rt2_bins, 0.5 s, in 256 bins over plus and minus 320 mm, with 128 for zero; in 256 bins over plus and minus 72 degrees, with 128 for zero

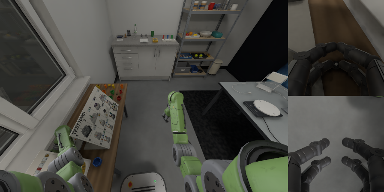R 501 -248 96, 0 -1 -100, -25 97 -1, 20, tips 18 -18 146, 18 18 147, -18 17 146, -18 -17 146. L 235 576 28, -78 30 -55, 37 93 -2, 0, tips 19 7 146, 18 -5 146, -18 -12 147, -18 13 147. Base. Camera 113 -6 800, 68 -7 -73, -10 -100 0

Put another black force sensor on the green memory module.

0 128 128 128 128 128 128 213 128 128 128 128 128 128 128 128 128 128 128 128 134 125 128 121 109 119 255 128 128 128 128 128 128 128 128 128 128 128 128 128 128 128
